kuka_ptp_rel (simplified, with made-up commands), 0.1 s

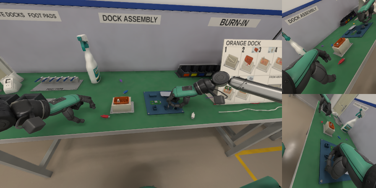R joints 95 92 -93 119 118 -49 -46, 424 -270 36, 7 12 -99, 49 86 14, 0, tips 17 39 106, 19 52 108, 7 44 69, -10 40 63, -21 39 57. L joints 65 80 -64 132 72 -34 22, 450 137 59, 15 -31 -94, -77 56 -31, 52, tips 15 -13 124, 24 -80 125, 6 -81 125, -10 -40 66, -21 -39 59. Torso joints 239. Base. Head -14 33. Camera 144 -21 392, 74 -20 -64, -23 -97 3

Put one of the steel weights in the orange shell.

R: PTP_REL {A1 0.64, A2 -1.77, A3 1.37, A4 -0.36, A5 0.07, A6 -1.55, A7 2.02}
R: GRIP(0.2)
L: PTP_REL {A1 0.00, A2 -0.06, A3 -0.01, A4 -0.08, A5 0.03, A6 -0.02, A7 -0.04}
L: GRIP(52.2)
